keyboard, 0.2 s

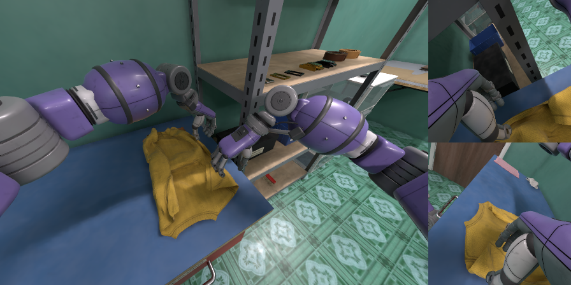R 51 340 266, -4 100 -2, -95 -4 -32, 45, tips 15 17 124, 21 76 125, 4 77 126, -13 77 122. L -42 325 412, -15 99 -8, -76 -16 -62, 34, tips 15 -24 124, 21 -72 125, 4 -73 125, -12 -74 122. Base. Head -14 41. Camera 1192, 0 66 75, 100 0 0

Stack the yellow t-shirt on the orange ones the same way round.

R> a2 f16 w2 j1 x1 L> d5 f20 s4 e1 l1 x6 thumb -1 1 1 index 0 0 1 middle 0 0 1 ring 0 2 0
